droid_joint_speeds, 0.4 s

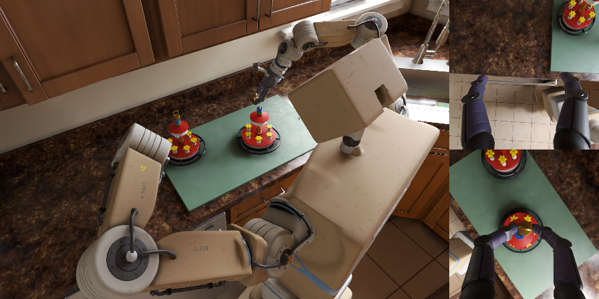R joints 130 44 -118 104 -57 16 -153, 481 -245 230, 37 28 -89, 61 -79 0, 19, tips 0 -18 145, 0 18 146. L joints 156 56 -125 120 -73 18 -129, 407 350 294, 46 -8 -88, -17 -98 0, 126, tips 0 75 146, 0 -74 147. Torso joints 564. Base. Camera -127 521 917, 52 -49 -70, -72 -70 -4

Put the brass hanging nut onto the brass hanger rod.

[0.03, 0.12, 0.03, 0.23, -0.02, -0.07, 0.09, 0.96, 0.000, 0.000, 0.000, 0.000, 0.000, 0.000, 0.00, 0.00, 0.00, 0.00, 0.00, 0.00, 0.00, 0.00, 0.000, 0.000, 0.000, 0.000, 0.000, 0.000, 0.000, 0.000, 0.000, 0.000]
